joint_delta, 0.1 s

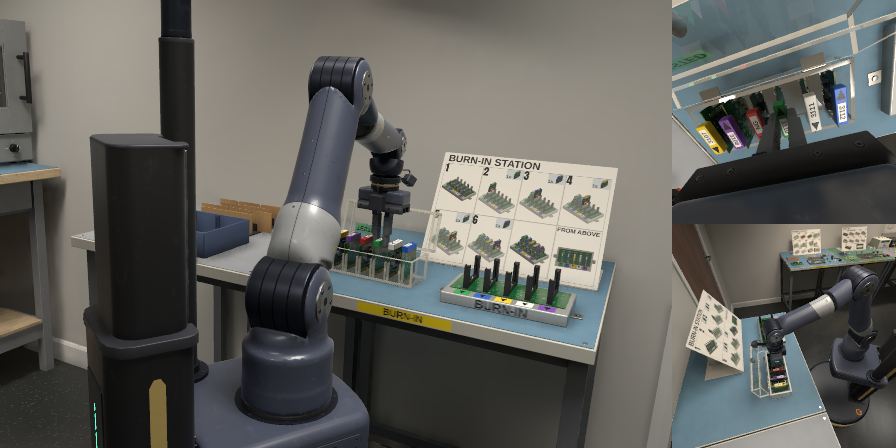R joints -37 35 71 0 75 10, 459 301 82, -1 0 -100, 45 -89 0, 13. Torso joints 417. Base. Camera -360 -769 431, 53 82 -23, 84 -54 4

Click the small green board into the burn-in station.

R500490480500530500487 B500500500
